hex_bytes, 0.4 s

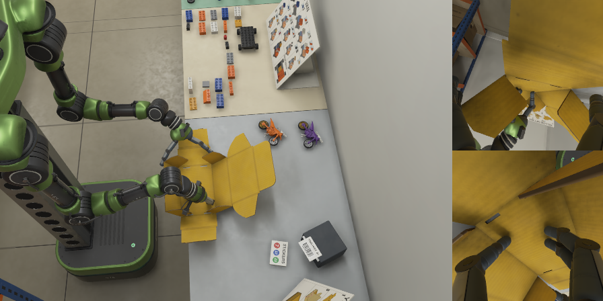R -144 1597 681, 6 97 23, -93 -3 37, 53, tips 0 -36 145, 12 34 146, -12 35 147. L -197 1595 848, 19 60 -78, 95 9 30, 126, tips 0 101 128, 12 -102 129, -12 -102 129. Base. Camera 2419, -2 87 49, 100 3 0

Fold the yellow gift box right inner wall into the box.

80080080080080080096E80080080080080080080080080078598B8988BF81288C000800800800800800800800800800800800800
